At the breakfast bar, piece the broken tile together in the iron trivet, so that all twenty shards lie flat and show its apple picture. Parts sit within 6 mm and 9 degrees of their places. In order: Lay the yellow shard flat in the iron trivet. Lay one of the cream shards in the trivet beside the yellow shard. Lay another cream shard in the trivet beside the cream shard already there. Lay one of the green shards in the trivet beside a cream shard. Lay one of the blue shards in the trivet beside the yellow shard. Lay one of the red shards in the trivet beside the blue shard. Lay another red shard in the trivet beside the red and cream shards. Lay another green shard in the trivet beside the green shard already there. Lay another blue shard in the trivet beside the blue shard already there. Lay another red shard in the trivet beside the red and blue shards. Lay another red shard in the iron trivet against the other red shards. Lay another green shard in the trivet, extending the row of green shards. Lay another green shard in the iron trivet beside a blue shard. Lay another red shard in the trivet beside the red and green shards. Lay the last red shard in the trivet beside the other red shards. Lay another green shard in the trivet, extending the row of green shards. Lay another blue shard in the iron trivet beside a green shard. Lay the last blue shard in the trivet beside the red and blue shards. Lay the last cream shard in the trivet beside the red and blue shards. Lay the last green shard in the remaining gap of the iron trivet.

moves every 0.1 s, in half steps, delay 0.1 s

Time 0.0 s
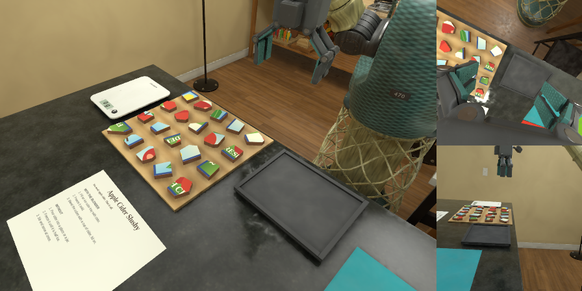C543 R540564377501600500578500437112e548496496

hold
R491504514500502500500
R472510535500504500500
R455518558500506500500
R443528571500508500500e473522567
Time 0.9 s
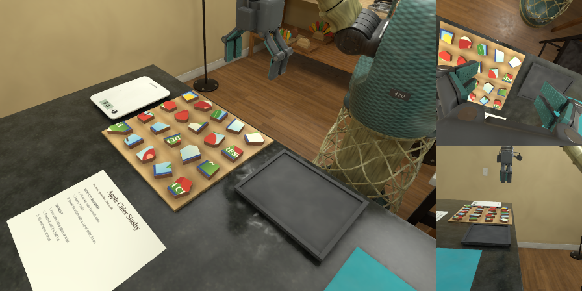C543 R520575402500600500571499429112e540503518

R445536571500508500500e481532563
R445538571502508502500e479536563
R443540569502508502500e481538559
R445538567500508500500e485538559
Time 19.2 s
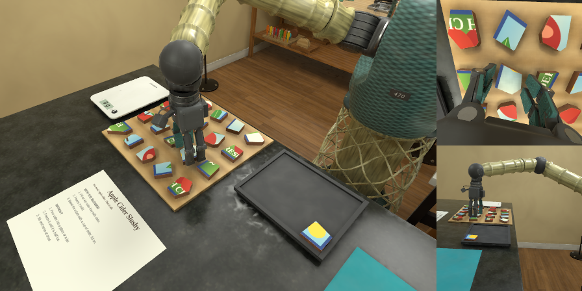C543 R487620378500600500455500589061e513547495

hold
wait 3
R502498498500500500496
hold
hold
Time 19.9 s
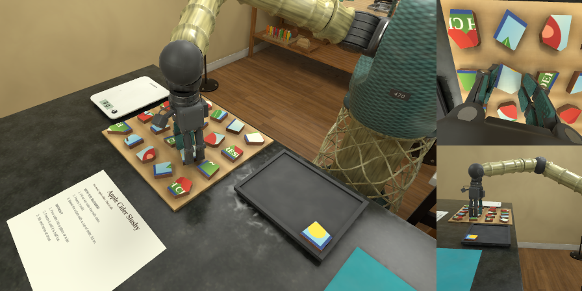C543 R487620378501600500455500589050e513547494

hold
R504486500
R514472493
R541466476500496502500e507486484
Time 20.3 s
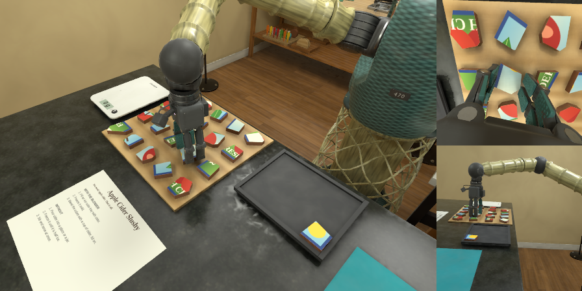C543 R489616377500600500454500589050e513546494

R570470457500494502500e511484467
R587480444500492500500e514480455
R593486440500490500500e518478447
R597490439500488500500e519482443
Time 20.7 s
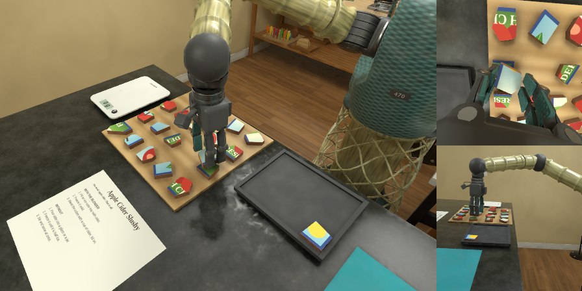C543 R504613366500600500449500586050e516542485

R597492439500490500500e521484443
R595494440500490498500e521486441
R597494439500490498500e523486439
R597494439498490500500e527486437
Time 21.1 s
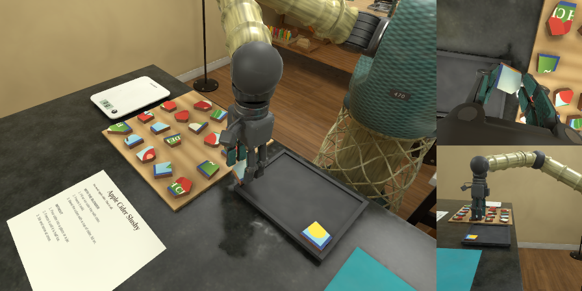C543 R525611353500600500443500582050e521538472

R597498439498490500500e531486434
R597498439500490500500e533490430
R597498439500490500500e535492428
R597502439500490498500e537496430
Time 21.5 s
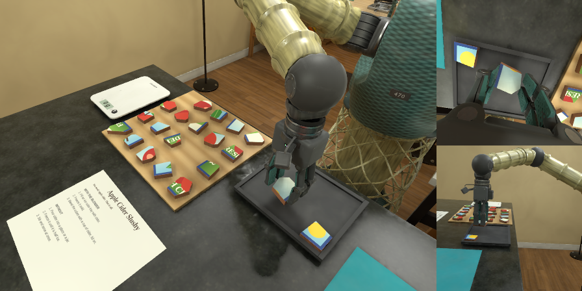C543 R545611339499600500437499577050e528536456

R591504444500490498500e537498432
R570508457e530500449
R545514472498496500500e517504467
R519514487
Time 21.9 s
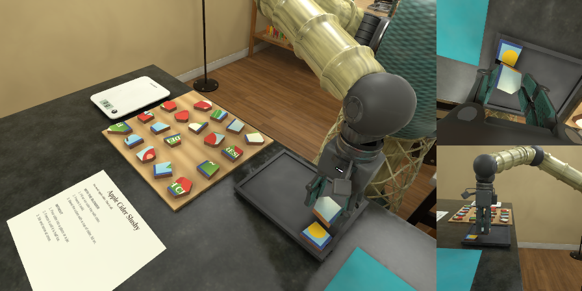C543 R561613329500600500433500574050e534536445

R504508498
hold
hold
R502500500
hold
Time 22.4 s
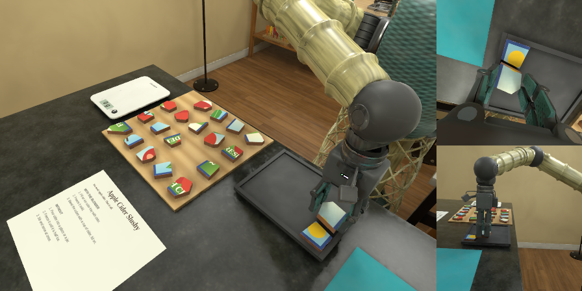C543 R561614329500600500433500574050e534536444

hold
R500498500
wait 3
R500500502
hold
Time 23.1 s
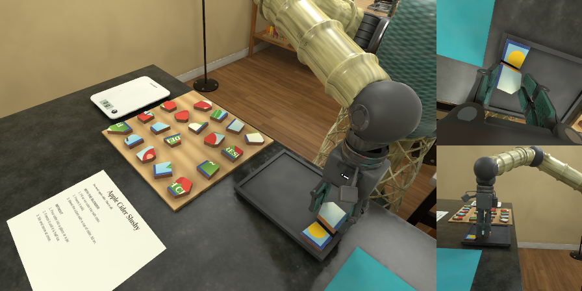C543 R561614329500600500433500574050e534536444

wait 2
R500500500
R500502500
R500506500
R502510500
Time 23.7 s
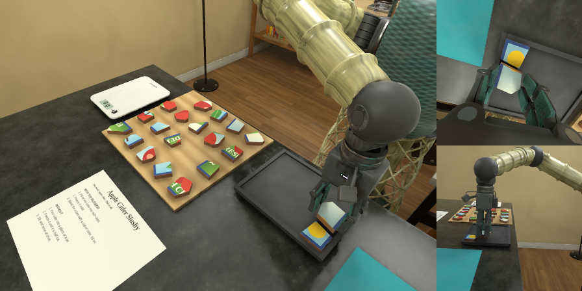C543 R561614329500600500433500574050e533537444

R502510500
R500510500
R500510500
R500510500
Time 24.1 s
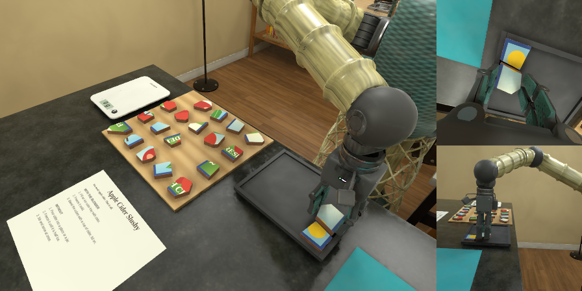C543 R561617329500600500433500574050e533538444

R502508498
R500504494
R500500492
hold
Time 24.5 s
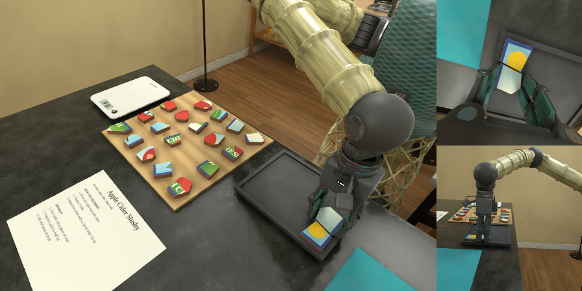C543 R560618328500600500433500574050e534538443

hold
hold
R500500500500500500510
R500500500500500500508
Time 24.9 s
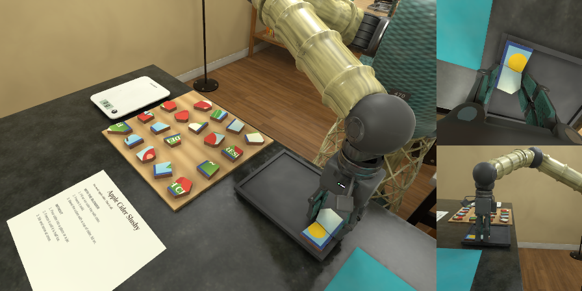C543 R560618328500600500433500574050e534538443

hold
hold
hold
hold
R494484506500502500500
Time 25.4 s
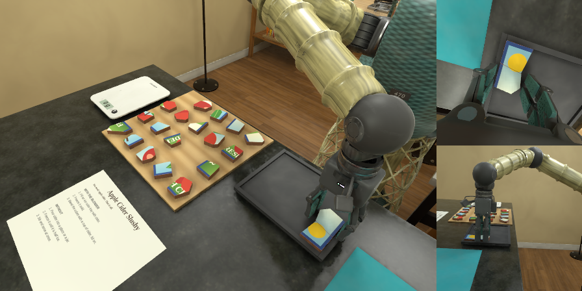C543 R560618328500600500433500574058e534538443

R483472519500504500500
R456470548500510500500e474490553
R429478575500516500500e460492582
R412486588500520500500e454496596
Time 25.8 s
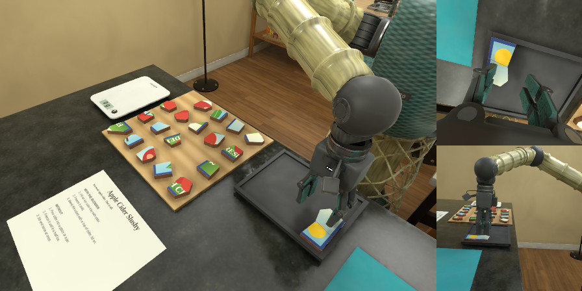C543 R552613337500600500438500579058e529536454

R410492590500522500500e456498598
R412496590502522500500e460502598
R412496592502520500500e466504598
R410496594502520500500e471508599
